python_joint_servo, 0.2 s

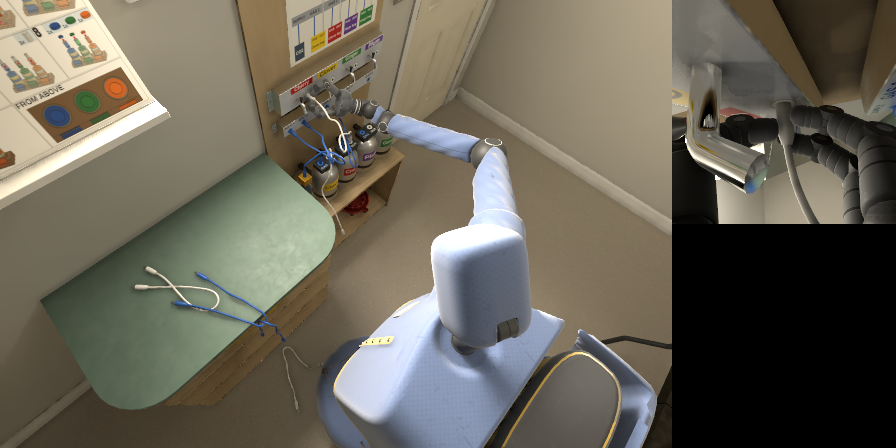R joints 50 62 -65 76 24 46 -72, 962 -465 1030, 60 76 27, -14 44 -89, 6, tips 0 -15 156, 15 14 160, -15 11 160. Torso joints 641. Base. Camera 152 232 1950, 32 -36 -88, -69 -72 5
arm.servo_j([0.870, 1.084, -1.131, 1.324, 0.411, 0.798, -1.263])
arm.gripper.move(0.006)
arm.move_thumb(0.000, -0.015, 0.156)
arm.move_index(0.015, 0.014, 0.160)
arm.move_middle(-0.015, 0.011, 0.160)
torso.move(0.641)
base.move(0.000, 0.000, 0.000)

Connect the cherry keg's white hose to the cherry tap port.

arm.servo_j([0.874, 1.077, -1.131, 1.315, 0.410, 0.806, -1.262])
arm.gripper.move(0.026)
arm.move_thumb(0.000, -0.025, 0.158)
arm.move_index(0.015, 0.024, 0.160)
arm.move_middle(-0.015, 0.025, 0.160)
